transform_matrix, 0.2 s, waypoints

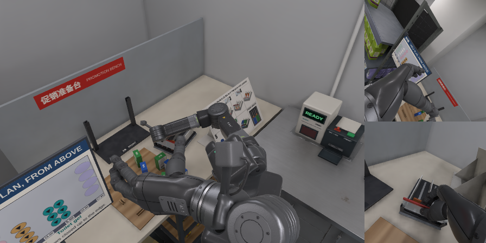R 529 -457 975, 31 -10 -94, -16 -99 5, 0, tips 15 41 125, 24 55 126, 6 55 125, -10 43 56, -22 42 51. L 140 181 1668, 64 -75 -18, -74 -66 11, 96, tips 15 12 123, 21 -106 124, 4 -106 125, -13 -107 122, -28 -104 102. Base. Camera -58 431 1999, 35 -68 -65, -91 -41 -6
right matrix: 0.936 -0.164 0.312 0.529 -0.138 -0.985 -0.104 -0.457 0.324 0.054 -0.945 0.975; gripper: 0.000; thumb: 0.015 0.041 0.125; index: 0.024 0.055 0.126; middle: 0.006 0.055 0.125; ring: -0.010 0.043 0.056; little: -0.022 0.042 0.051
left matrix: 0.198 -0.744 0.638 0.140 -0.067 -0.660 -0.748 0.181 0.978 0.105 -0.181 1.668; gripper: 0.096; thumb: 0.015 0.012 0.123; index: 0.021 -0.106 0.124; middle: 0.004 -0.106 0.125; ring: -0.013 -0.107 0.122; little: -0.028 -0.104 0.102
base: 0.000 0.000 0.000

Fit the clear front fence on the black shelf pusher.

right matrix: 0.938 -0.163 0.305 0.529 -0.109 -0.976 -0.187 -0.456 0.328 0.142 -0.934 0.968; thumb: 0.017 0.052 0.120; index: 0.022 0.047 0.123; middle: 0.006 0.049 0.123
left matrix: 0.198 -0.744 0.638 0.140 -0.068 -0.660 -0.748 0.181 0.978 0.105 -0.181 1.668
